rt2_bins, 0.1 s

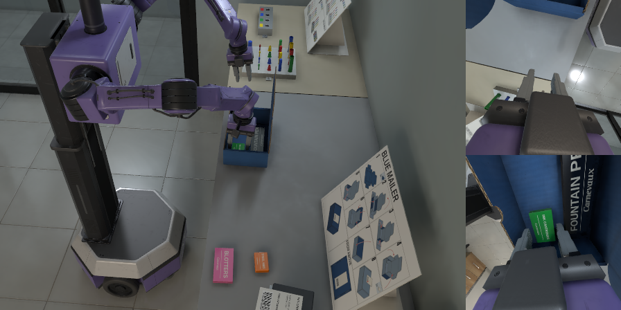R 505 -53 43, -7 0 -100, 100 -3 -7, 52. L 503 243 127, 17 -1 -99, -98 3 -17, 36. Base. Camera 552 -1224 1175, -4 70 -71, 100 7 2

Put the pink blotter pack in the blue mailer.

0 128 116 137 127 126 129 114 128 128 128 128 128 128 156 128 128 128
